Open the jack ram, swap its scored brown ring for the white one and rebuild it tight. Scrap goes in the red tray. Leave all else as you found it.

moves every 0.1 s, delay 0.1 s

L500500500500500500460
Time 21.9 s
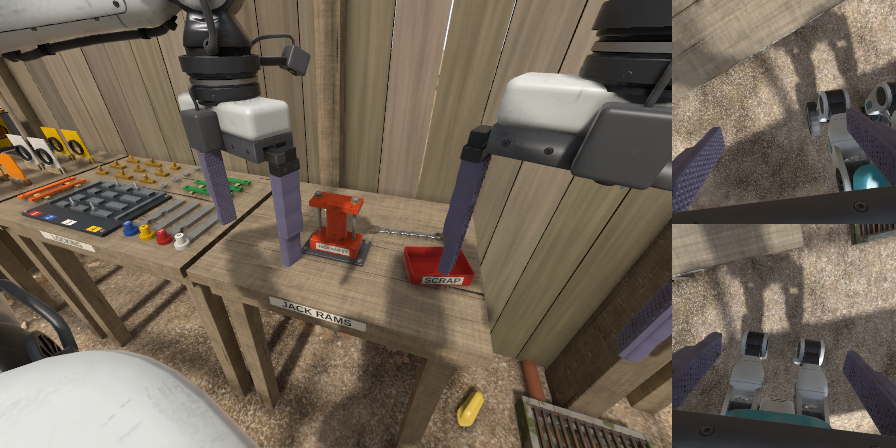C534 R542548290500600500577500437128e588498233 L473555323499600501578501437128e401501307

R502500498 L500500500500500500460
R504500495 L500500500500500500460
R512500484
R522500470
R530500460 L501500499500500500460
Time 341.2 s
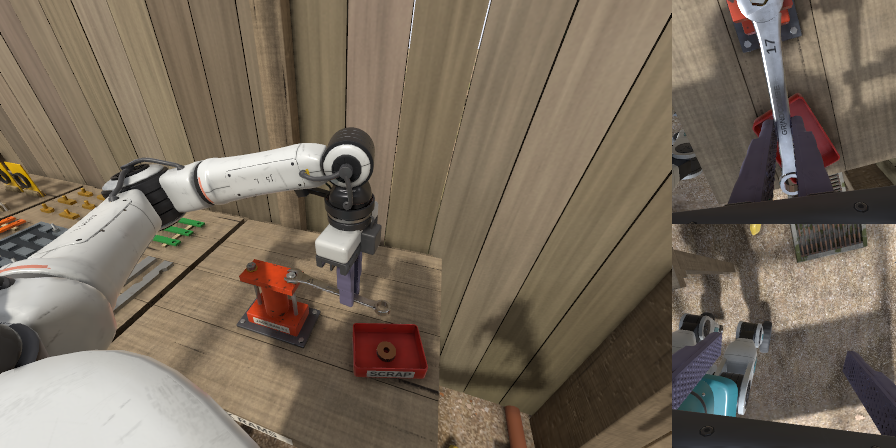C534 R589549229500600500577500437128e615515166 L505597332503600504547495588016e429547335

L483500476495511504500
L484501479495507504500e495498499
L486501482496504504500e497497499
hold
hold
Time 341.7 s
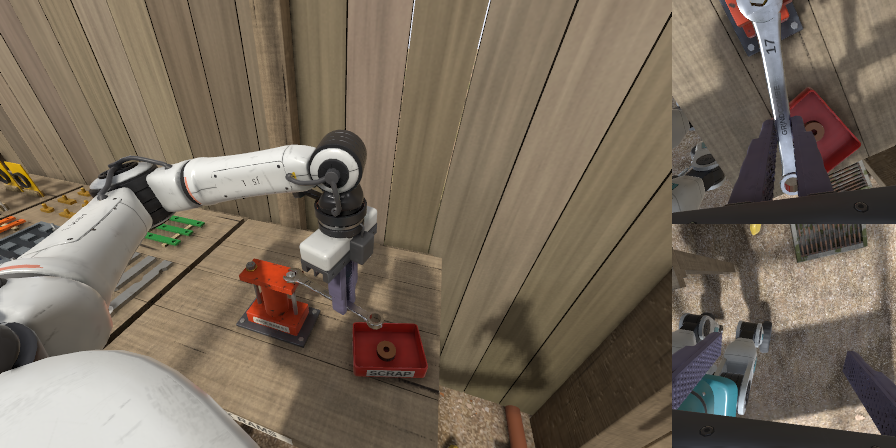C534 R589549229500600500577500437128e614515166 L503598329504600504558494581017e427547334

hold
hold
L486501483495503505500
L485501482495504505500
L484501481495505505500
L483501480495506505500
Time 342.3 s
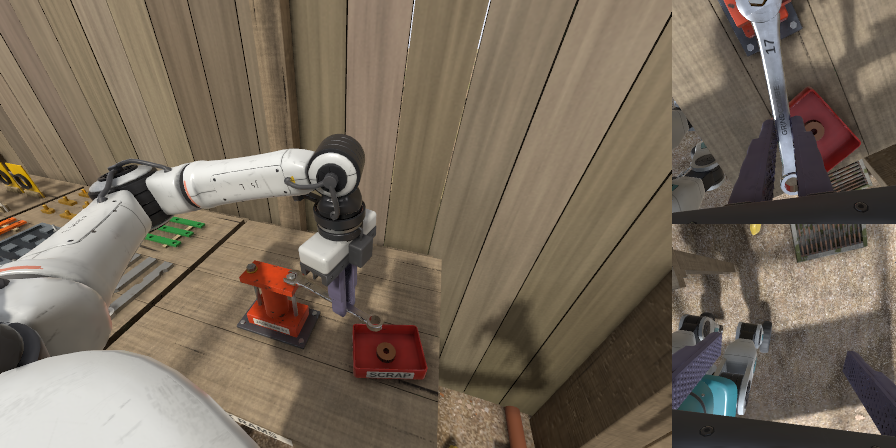C534 R589550229500600500577500437128e614515166 L503598329505600504559494581017e426547334

hold
L483501480495505506500
hold
hold
L488501485494506507500
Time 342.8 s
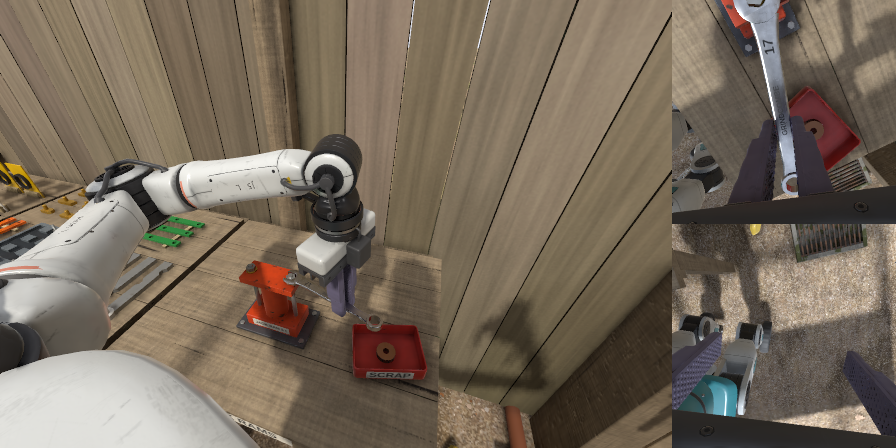C534 R589550229500600500577500437128e614515166 L503597328505600505560493580017e426547334

L493501491494505507500
L498501497496499505500
L501501502497493504500
L504501503498493503500
L506500500
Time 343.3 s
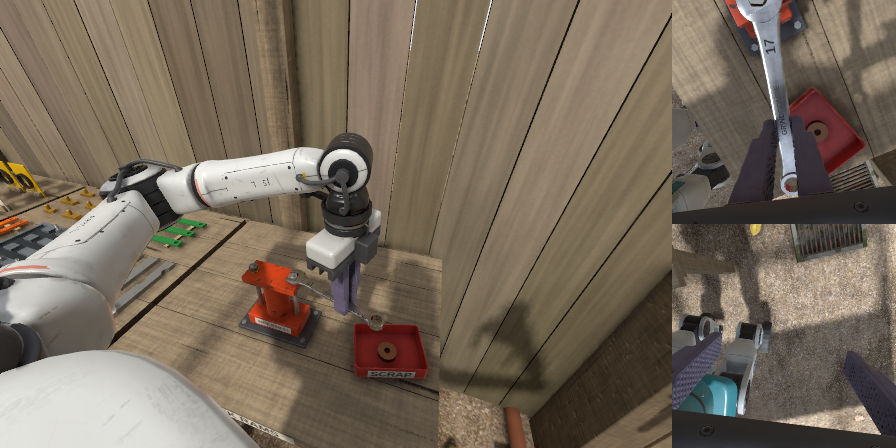C534 R589549229500600500577500437128e615515167 L504598330500600500556500583017e432547337

L511499496
L514499494
L512500496
L507500498
L503499499
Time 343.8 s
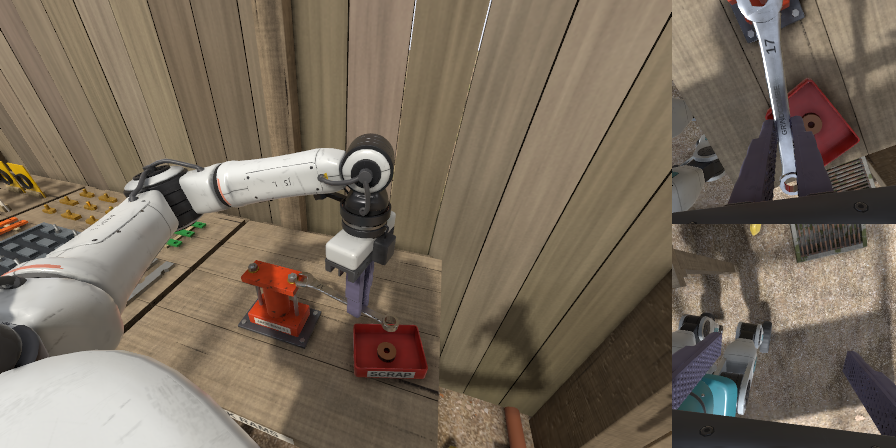C534 R589549229500600500577500437128e615515167 L510598329499600500554501584016e438548338

hold
hold
L500499500
L500496500501500500500
L500488500
L498479501500499500500e500484501
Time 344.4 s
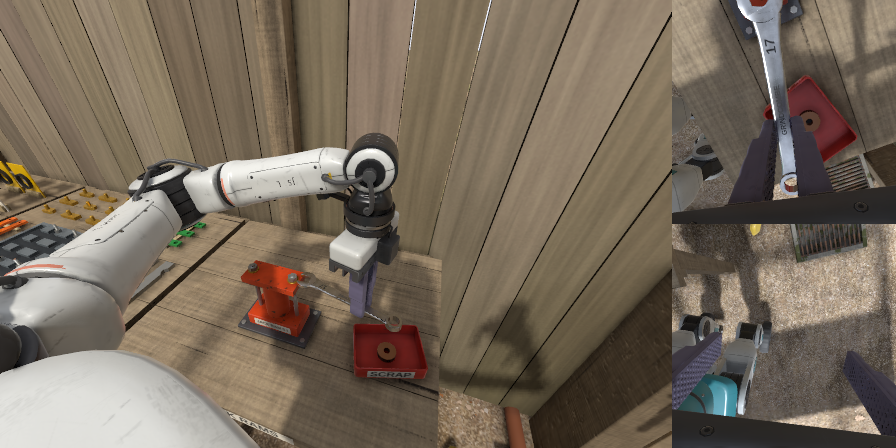C534 R589549229500600500577500437128e615515167 L511597328500600500554500584016e439547338

Re499500500 L493473502500492500500e492475500
Re499501500 L486472503500483500500e485473498
L474480505500470500500e474482494
L464490508500458500500
L458496510500451501500
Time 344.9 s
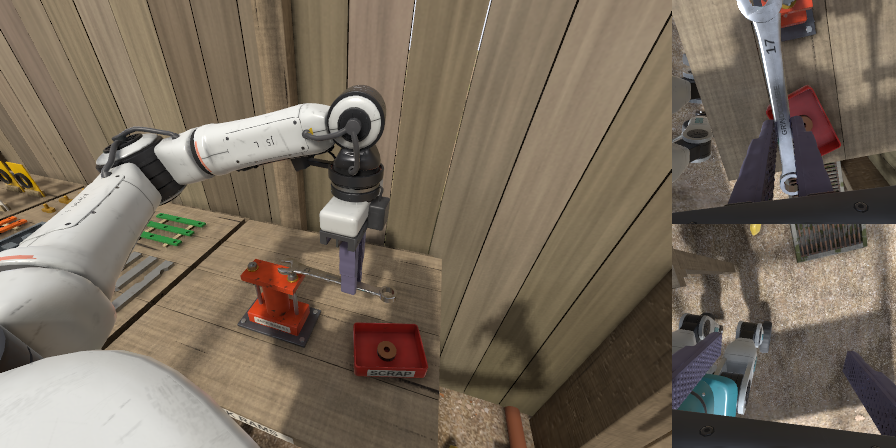C534 R589549229500600500577500437128e615515167 L502584331501600501521499598016e427536335

L456499510499448501500
L455500510500447500500
L455500510500446501500
L455499510500446501500
L455500510500447501500
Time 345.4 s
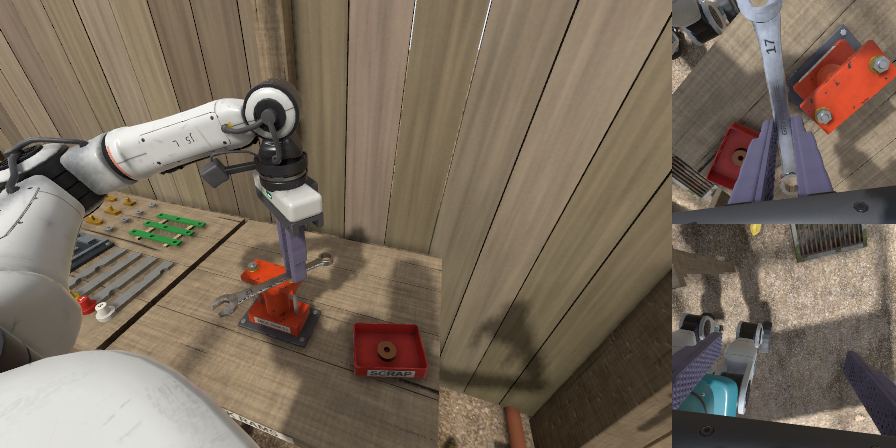C534 R589549229500600500577500437128e615515167 L477583336501600500428500569016e404538323

L455500510500447501500
L455499511500446501500
L455499511500446500500
L455500510499446500500
L455500510499447501500e479502472
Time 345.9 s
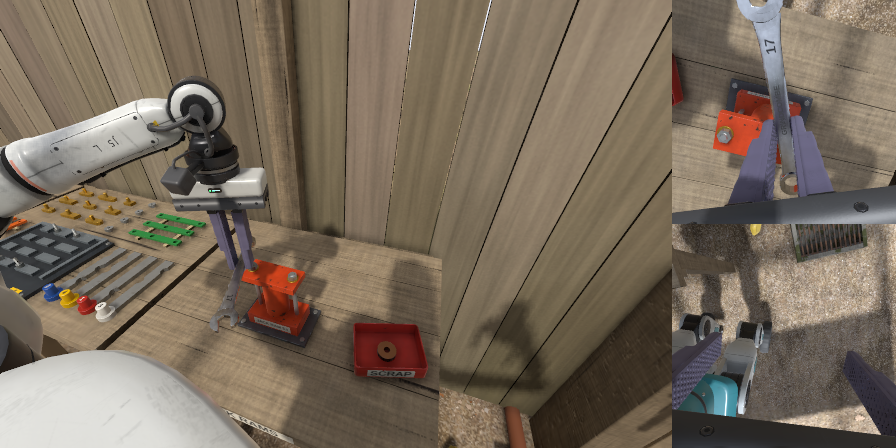C534 R589549229500600500577500437128e615515167 L449583342501600500407501462016e387539306

L455500510500447501500e482504474
L456500511500447501500e486503475
L457501510500448500500e488495475
L461505509500453500500e489488475
L467510507500460501500e492492481
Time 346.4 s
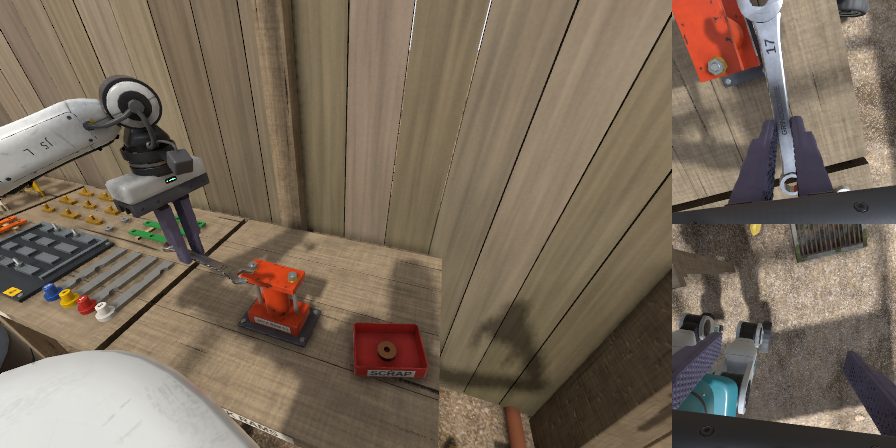C534 R589549229500600500577500437128e615515167 L425585347501600500481500402016e379537291

L478519505500473501500
L489525503500486500500
L495522501500495500500
L499515500
L500508500
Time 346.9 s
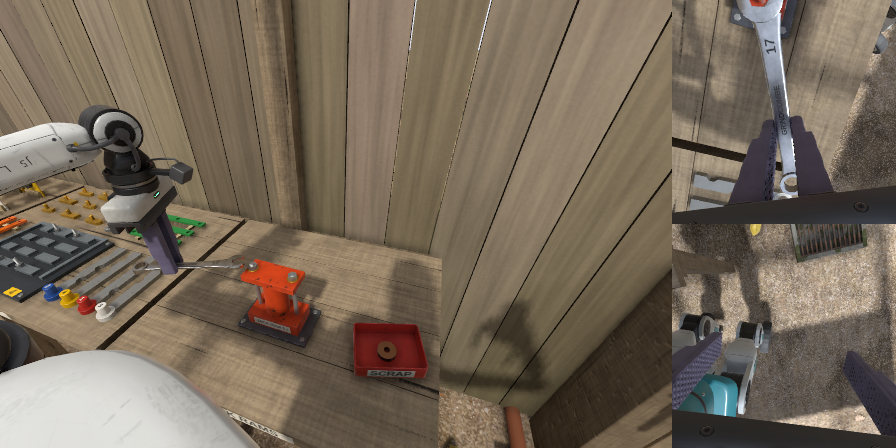C534 R589549229500600500577500437128e615515167 L418595349500600500509500400016e377536287

L500503500
hold
hold
L501499500
L503499500
L505499501500499499500
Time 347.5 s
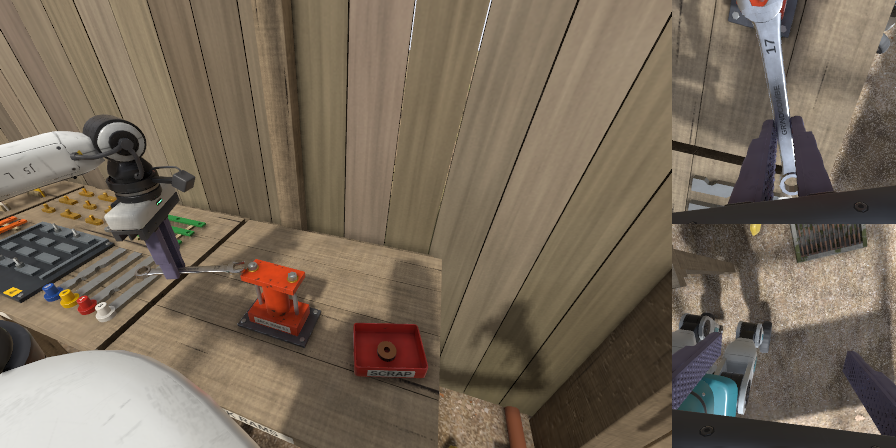C534 R589549229500600500577500437128e615515167 L419596349500600500508500400016e377536287

L506499501
L506499502
L506500502
L505501502
L504502501
